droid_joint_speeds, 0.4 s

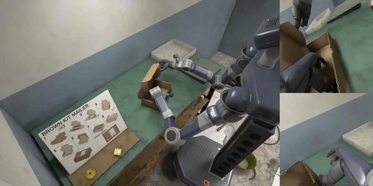R joints 25 26 -45 98 -8 -57 98, 626 -112 988, 63 57 -53, 67 -74 0, 43, tips 15 7 124, 15 88 125, 6 43 74, -10 40 66, -22 39 59. L joints 37 50 -76 80 68 -62 -33, 514 60 847, 0 -1 -100, -42 91 -1, 44, tips 15 -6 124, 15 -85 125, 7 -44 73, -10 -40 65, -21 -39 58. Torso joints 594. Base. Camera 159 822 1840, 38 -56 -74, -83 -55 -1

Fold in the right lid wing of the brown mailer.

[0.34, 0.20, -0.16, -0.19, 1.05, 0.32, -0.84, 0.50, 0.001, -0.003, 0.000, 0.000, 0.000, 0.000, 0.000, 0.000, 0.000, 0.000, 0.000, 0.000, 0.000, 0.000, 0.000, 0.00, 0.00, 0.00, 0.00, 0.00, 0.00, 0.00, 0.55, 0.000, 0.000, 0.000, 0.000, 0.000, 0.000, 0.000, 0.000, 0.000, 0.000, 0.000, 0.000, 0.000, 0.000, 0.000, 0.003, 0.000, 0.000, 0.000]
